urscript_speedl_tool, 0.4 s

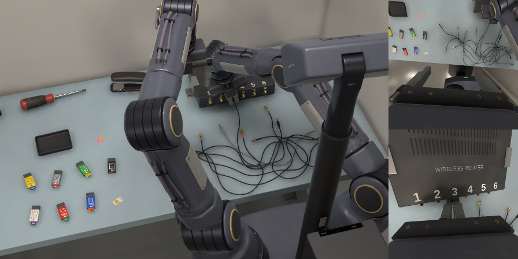R 98 1411 1355, 25 95 18, 93 -29 24, 7. L -44 1099 1102, 0 100 0, 97 0 24, 110. Camera 1446, -1 75 66, 100 1 0

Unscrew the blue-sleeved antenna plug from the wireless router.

speedl(in_tool([-0.004, -0.005, -0.001, -0.47, -0.01, -0.06]), a=5) # right
rq_move(254) # right
speedl(in_tool([0.000, 0.000, 0.000, 0.00, 0.00, 0.00]), a=5) # left
rq_move(0) # left
